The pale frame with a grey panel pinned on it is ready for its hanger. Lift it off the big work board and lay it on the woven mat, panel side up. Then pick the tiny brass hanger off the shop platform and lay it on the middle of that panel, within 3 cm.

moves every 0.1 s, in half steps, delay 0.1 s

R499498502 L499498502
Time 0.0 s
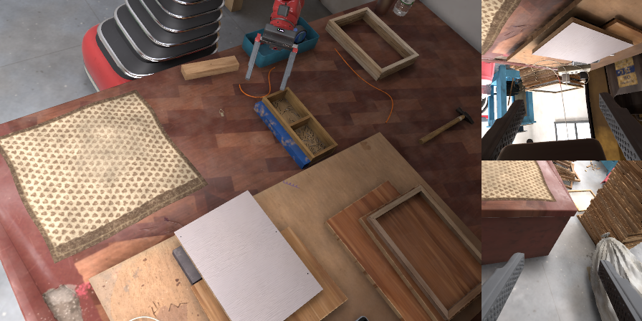C556 R366699522497555417405471485080e416671589 L550686430480549415597497475080e528656522

L501496498
L501494487497496503500
L502488468492490508500
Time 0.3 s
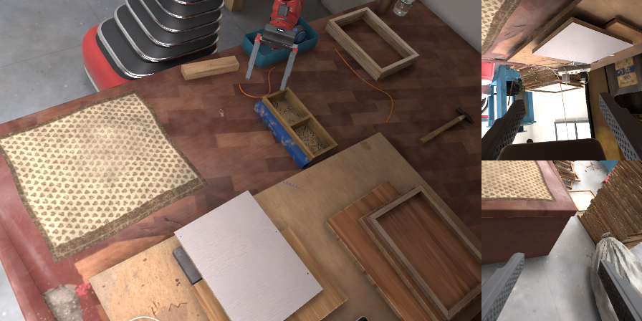C556 R366699523497555417405472485080e416671589 L550686430480549415597497475080e528656522

L504484445487482514500
L505478422484474522500
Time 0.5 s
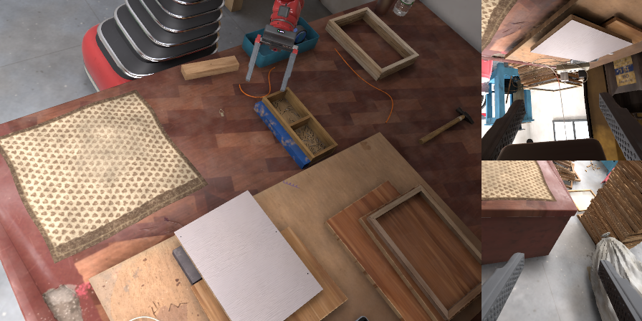C556 R366699523497555417405472485080e416671589 L550685427480547414597499477080e528657521

L502472403479468530500
L502468388475460539500
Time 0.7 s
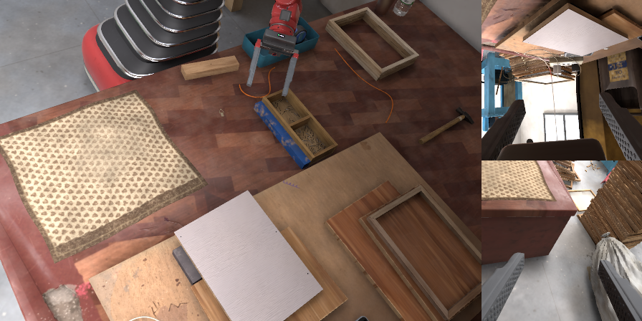C556 R366699523497555417405472485080e416671589 L551683419485541410599505486080e526659515

L497468379472456547500e449538426
L490470376470450555500e435542418
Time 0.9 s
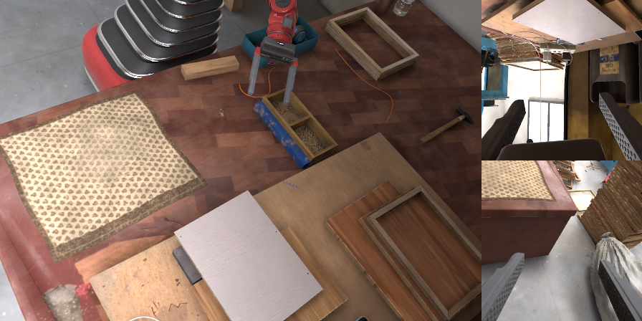C556 R366699523497555417405472485080e416671589 L551681412489534407599513493080e525660512

L483472380467448562500e422540417
L474480387467446568500e411538419
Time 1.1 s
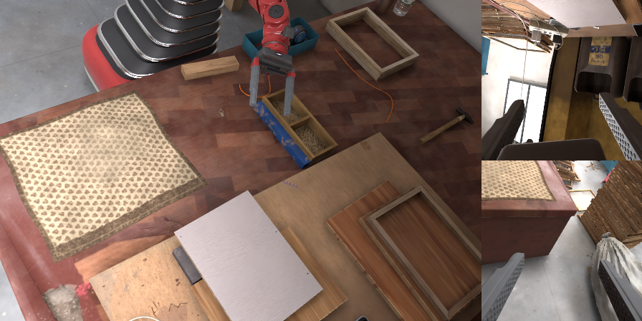C556 R366699523497555417405472485080e416671589 L550679401497525403596528504080e520663505

L465490398466446575500e401534421
L454502413467448577500e390532425
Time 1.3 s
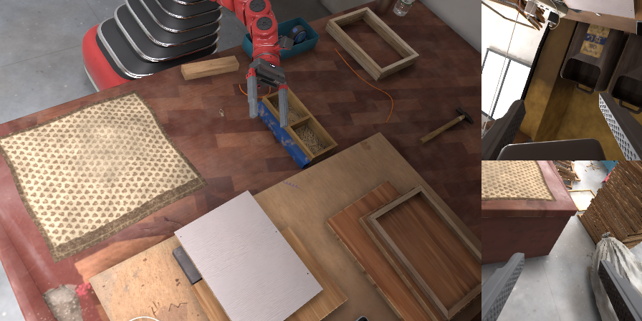C556 R366699523497555417405472485080e416671589 L549677390507516402587548514080e514666497

L443514430469448578500e385528434
L434526446471450574500e381522443
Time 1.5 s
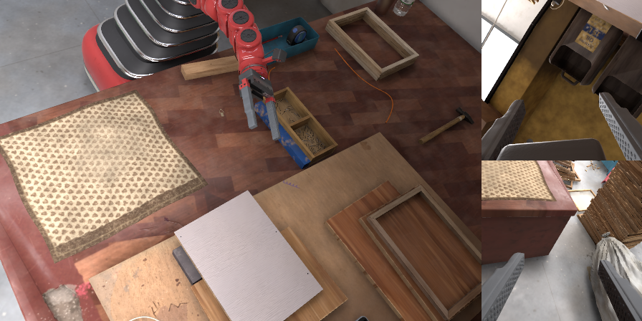C556 R366699522497555417405472485080e416671589 L545676382519510402571568520080e505669491

L424536464474452572500e380516451
L424544481478456567500e384512462
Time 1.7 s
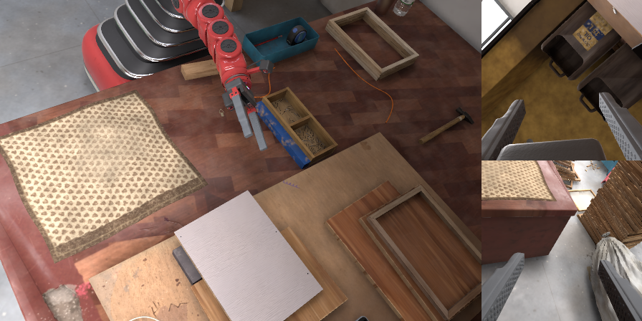C556 R366699523497555417405472485080e416671589 L539678376533506406546586522080e491671483

L421548492481460561500e391508471
L423544502484464554500e401504478
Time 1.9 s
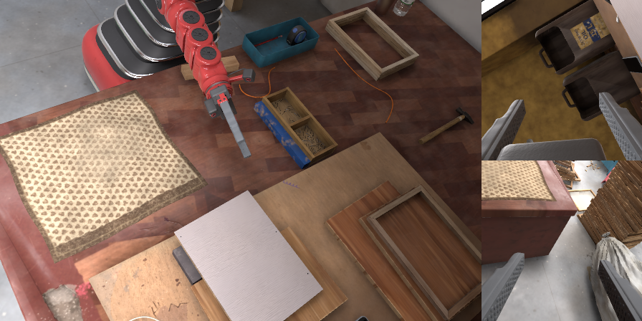C556 R366699522497555417405472485080e416671589 L532682374543508410525595520080e482672481

R502498501 L429538509486470544500e414500483
L441530512490474535500e429498489
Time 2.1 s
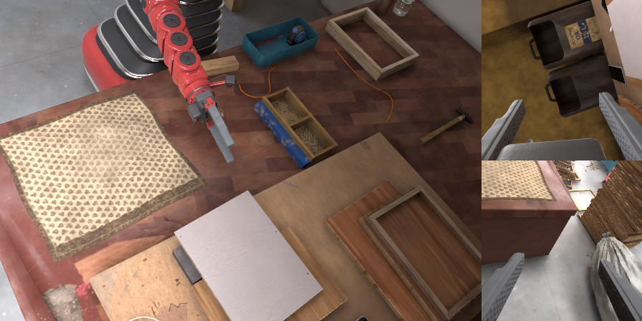C556 R366699522497555417405472485080e416671589 L525686374550511414508598517080e474672480

L455522514492480525500e447498493
L470514509495488517500
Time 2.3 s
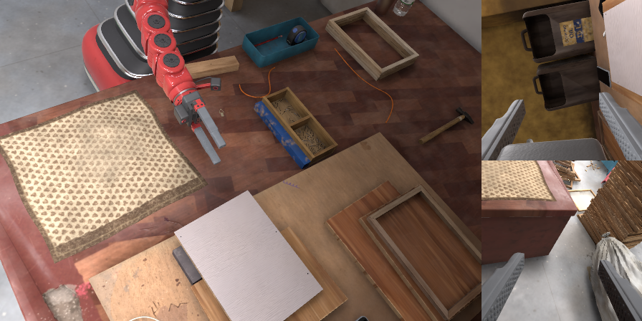C556 R366699522497555417405472485080e416671589 L522688375553513417499599515080e472672479

L484506506
hold
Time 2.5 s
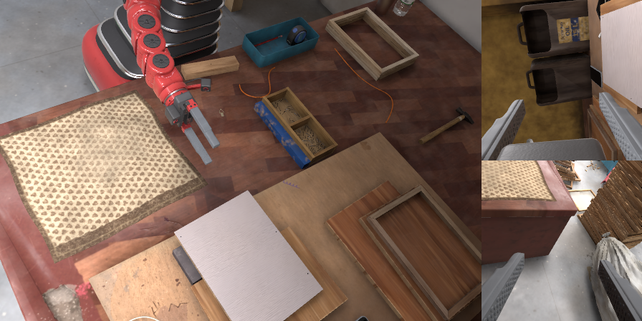C556 R366699522497555417405472485080e416671589 L518690375556515419493599513080e468672479

L498498504500498500500
L501498503
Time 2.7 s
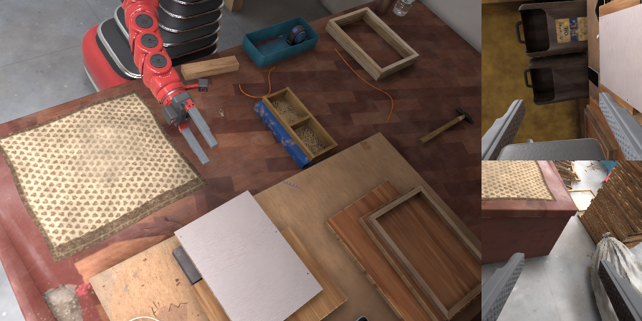C556 R366699522497555417405472485080e416671589 L518690376557516419491599513080e467672479

hold
hold
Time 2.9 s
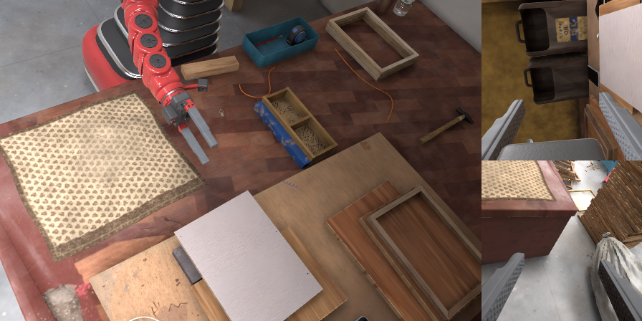C556 R366699522497555417405472485080e416671589 L518690376557515419491599513080e467672479

R499500502 L499500502
R499508502e500510500 L499508502e500510500
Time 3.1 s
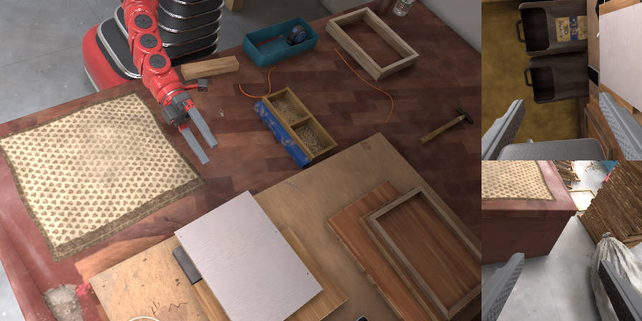C556 R366699522497555417405472485080e416671589 L518690376557515419491599513080e467672479

R501520503e500524500 L499520502e500522500
R501536503e500538500 L501534503e498538499
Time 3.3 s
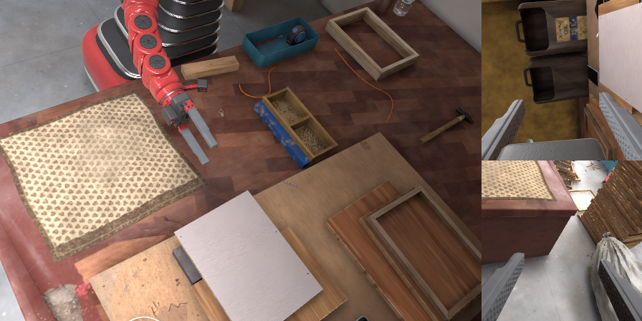C556 R366701522497555417405472485080e416672589 L518692376557515419491599513080e467674479

R501548503e500548500 L501548503e502548501
R499560502e501554503 L501560503e506554500
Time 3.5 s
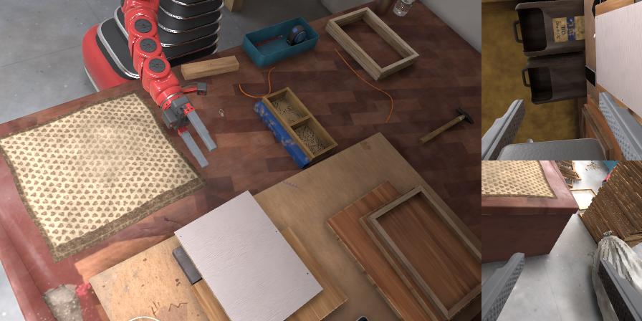C556 R366704522497555417405472485080e416674589 L518695376557515419491599513080e467675479

R500558500e501554503 L500558500e506554500
R500554500e500552500 L502554501e503552499
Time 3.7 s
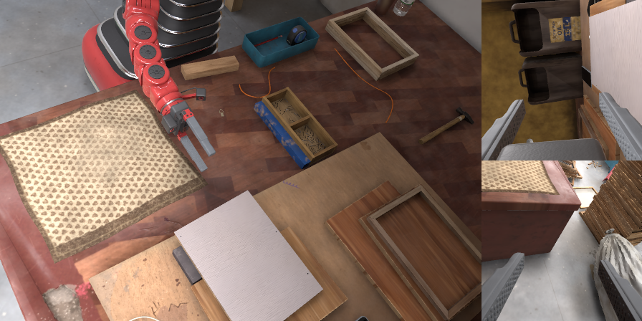C556 R366709522497555417405472485080e416678589 L518700376557515419491599513080e468680479

R501550503e500552500 L499550502e500550500
R501550503e500550500 L499550502e500550500
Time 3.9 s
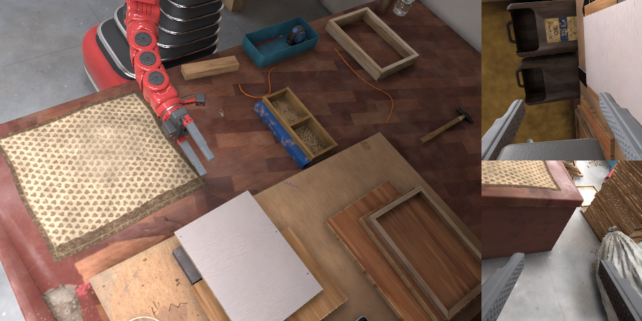C556 R366715522497555417405472485080e416685589 L518706376557515419491599513080e468687479

R501548503e500550500 L499546502e500550500
R499548502e500550500 L500546500e500550500
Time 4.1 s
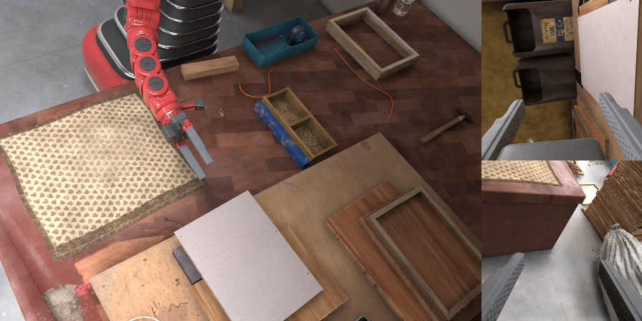C556 R366719522497555417405472485080e416687589 L518710376557515419491599513080e468689479

R499548502e500552500 L499548502e500550500
R499546502e500550500 L501546503e498550499
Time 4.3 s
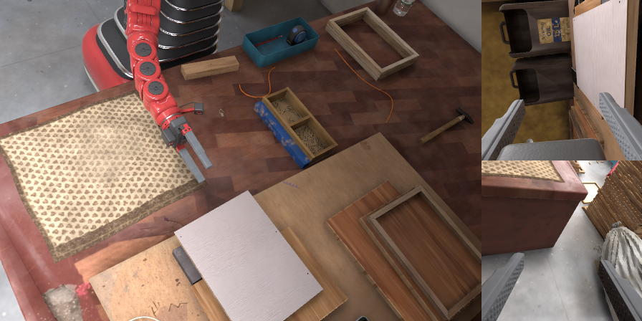C556 R366724523497555417405472485080e416694589 L518715376557515419491599513080e468695479

R502544501e500550500 L499546502e498550499
R502546501e500550500 L502546501e500550500
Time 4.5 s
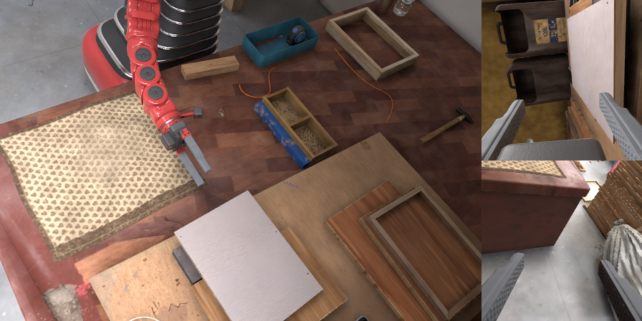C556 R366727523497555417405472485080e416696589 L518718376557515419491599513080e468698479

R502548501e500552500 L502548501e500552500
R499552502e500554500 L501550503e500552500
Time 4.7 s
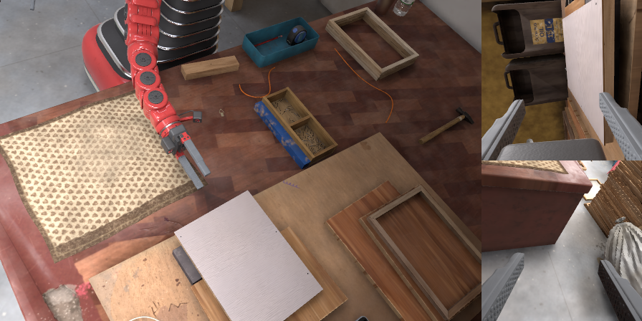C556 R366731522497555417405472485080e416700589 L518722376557515419491599513080e468702479

R499552502e500552500 L499550502e500552500
R499546502e499550497 L499544502e498550499
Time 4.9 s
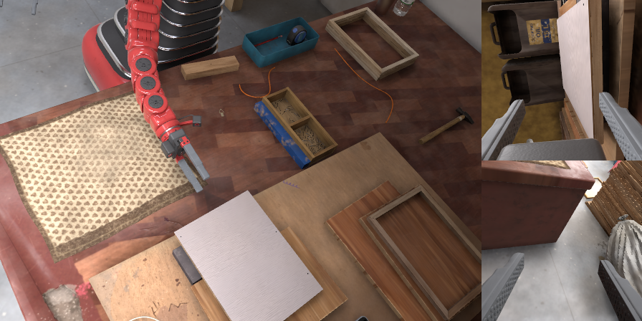C556 R366737523497555417405472485080e416707589 L518728376557515419491599513080e468709479

R502534501e499546497 L500532500e494544500
R502518501 L502518501e494530500
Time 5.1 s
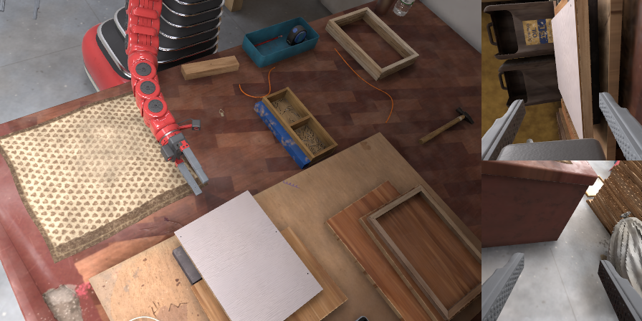C556 R366741523497555417405472485080e416711589 L517732376557516419491599513080e467713479

Le498514499
L501498503
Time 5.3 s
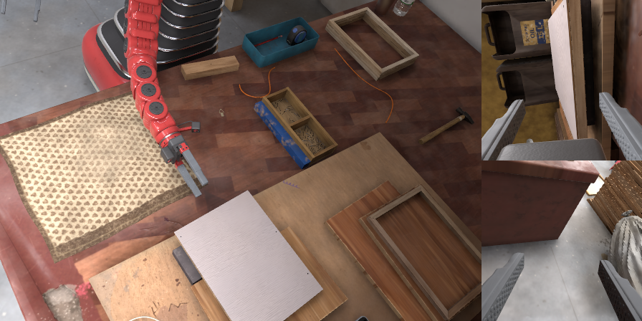C556 R366741523497555417405472485080e416713589 L518733376557516419491599513080e467714479

hold
hold
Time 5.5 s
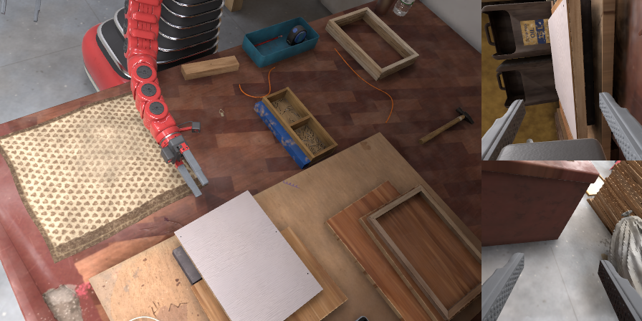C556 R366742522497555417405472485080e416713589 L518733376557516419491599513080e467715479

hold
L504500495
L510502487
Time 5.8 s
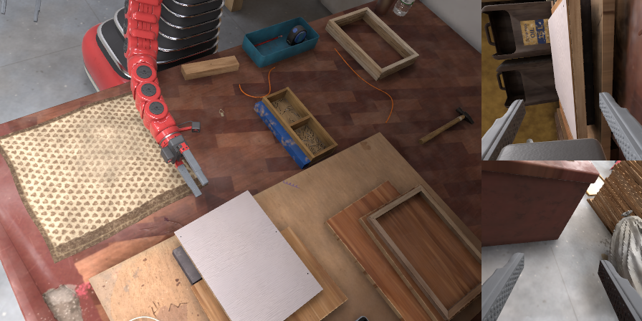C556 R366742522497555417405472485080e416713589 L518733376557515419491599513080e467715479

L518508473
L526512463
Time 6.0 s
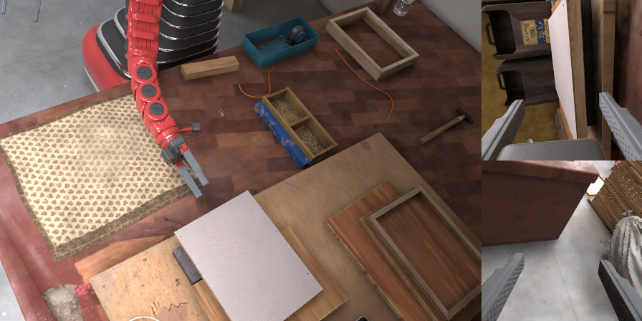C556 R366742522497555417405472485080e416713589 L518733375557515419491599512080e468714478

L531510457
L532508455
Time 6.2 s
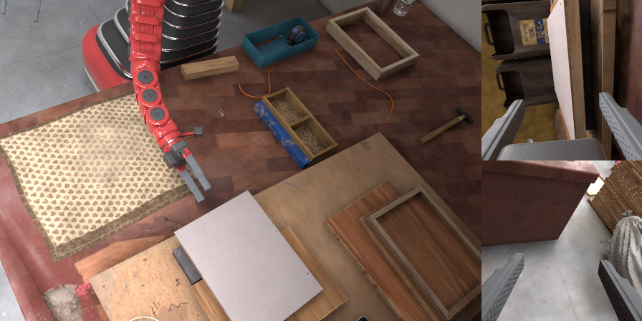C556 R366742522497555417405472485080e416713589 L520734372557515419492599512080e471714475

L531508457
L531502457
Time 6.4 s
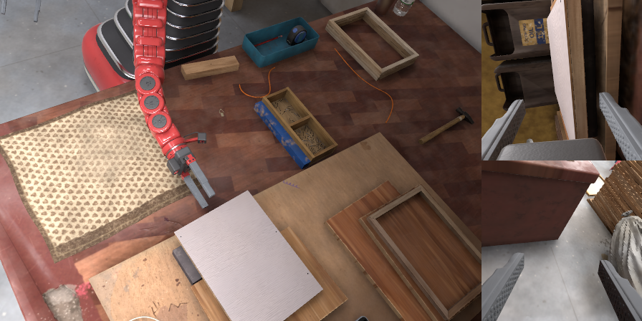C556 R366742522497555417405472485080e416713589 L523735368557514419492599512080e474712470

L530502460
L529502462
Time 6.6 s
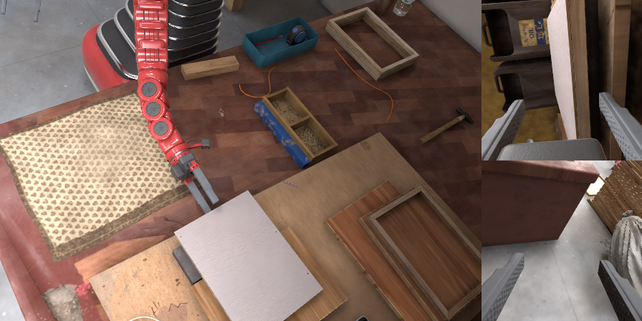C556 R366742522497555417405472485080e416713589 L526736364557514419492599512080e477710466

L523502471
L516498478
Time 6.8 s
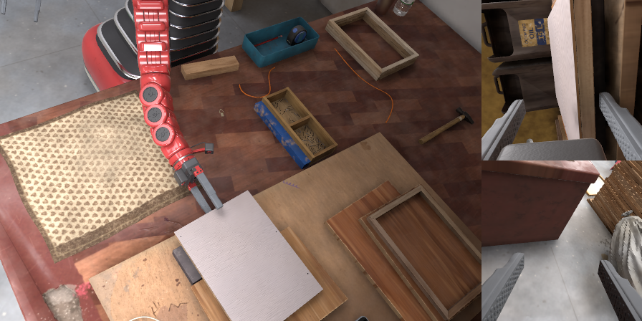C556 R366742522497555417405472485080e416713589 L528736361557514419492599512080e479707461

hold
L504498495501500503500
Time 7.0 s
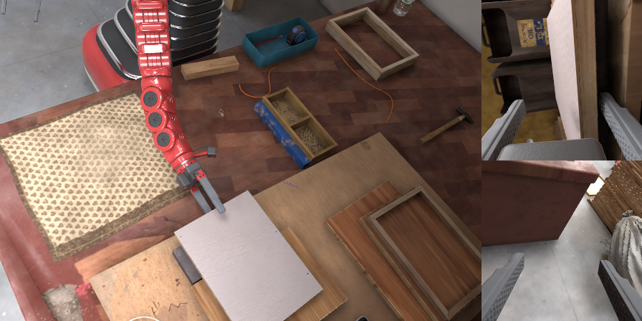C556 R366742522497555417405472485080e416713589 L530736358557515419492599512080e479705458

L503498499
L502498501502500501460
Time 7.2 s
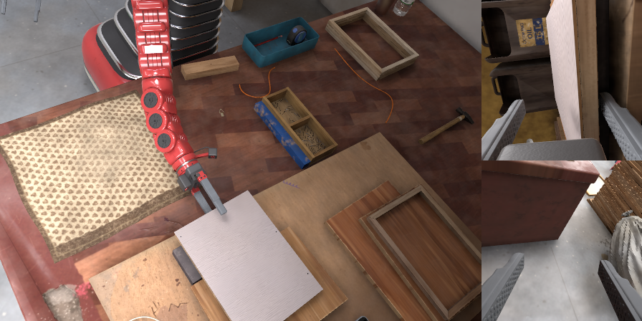C556 R366742522497555417405472485080e416713589 L530736358557515419491599512080e480704457

L502496501500500500460
L500496500500500500460
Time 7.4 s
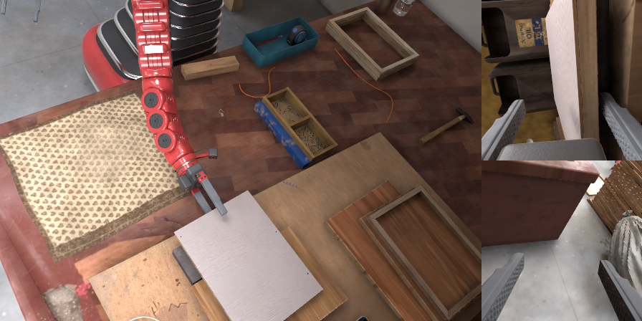C556 R366742522497555417405472485080e416713589 L530736358557516419491599513071e480704457

L500494500500500500460
R499498502 L499496502500500500460
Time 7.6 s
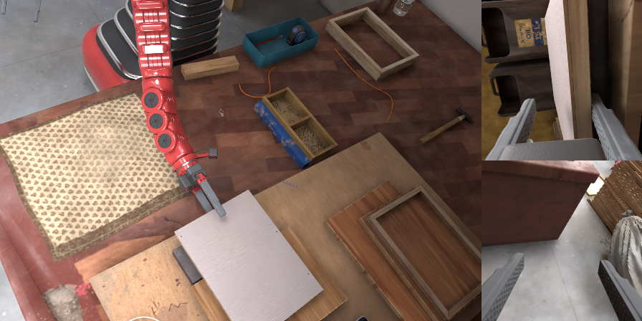C556 R366742522497555417405472485080e416713589 L530736358557516419491599513049e480704456

L499496502500500500466
hold
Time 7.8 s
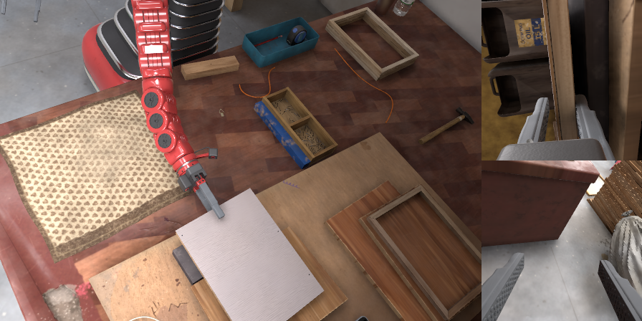C556 R366742522497555417405472485080e416713589 L530736358557516419491599513021e480704457

hold
hold
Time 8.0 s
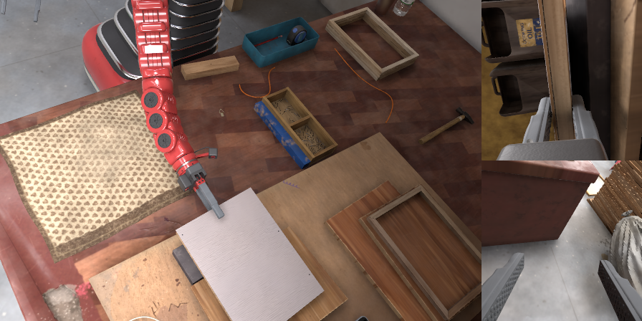C556 R366742522497555417405472485080e416713589 L530736358557515419492599512021e480704457

hold
hold
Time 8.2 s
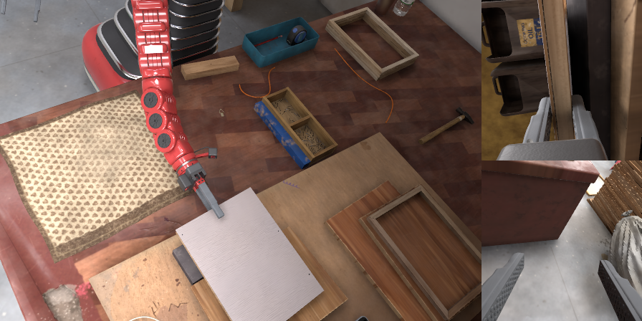C556 R366742522497555417405472485080e416713589 L530736358557514419492599512021e480704457

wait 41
L503502499
hold
hold
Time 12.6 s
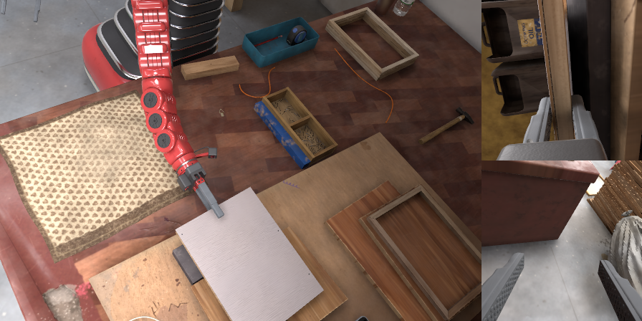C556 R366742523497555417405472485080e416713589 L530736358557514419492599512020e480704457

R500494500 L503498499
R500484500e500486500 L503488499e503484497
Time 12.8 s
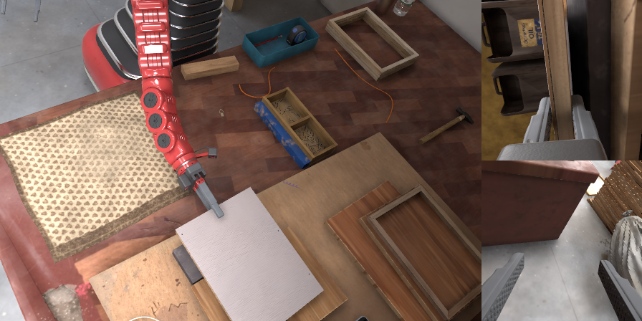C556 R366742523497555417405472485080e416713589 L530736358557514419492599512020e480704457

R502470501e500470500 L501472498e502466496
R501452503e500454500 L501452498e502452496
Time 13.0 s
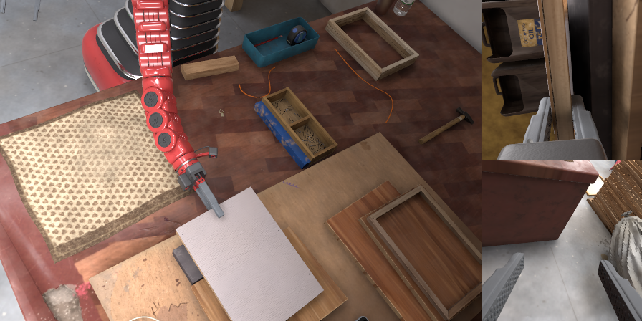C556 R366739522497555417405472485080e416711589 L530734358557514419492599512020e480703457

R501438503e499446497 L500438500e501448503
R499436502e499444497 L500436500e500448504
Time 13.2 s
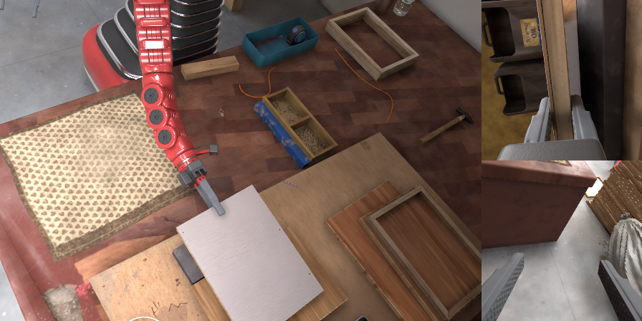C556 R366736522497555417405472485080e416709589 L530731358557515419491599513019e480700457

R500438500e499446497 L499432502e500450504
R500444500e498448499 L500434504e498450504
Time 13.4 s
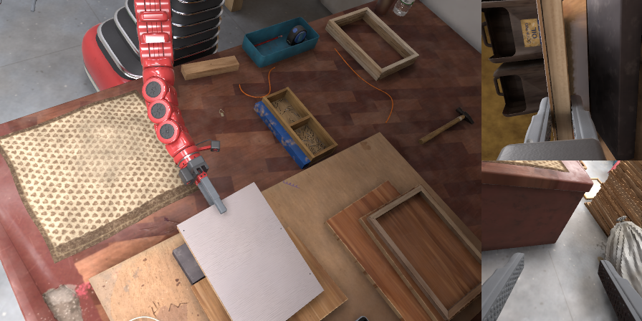C556 R366730522497555417405472485080e416704589 L530726357557518419490598514019e480696457

R499446502e500448500 L500438506e498450504
R499448502e500448500 L500440506e498448504
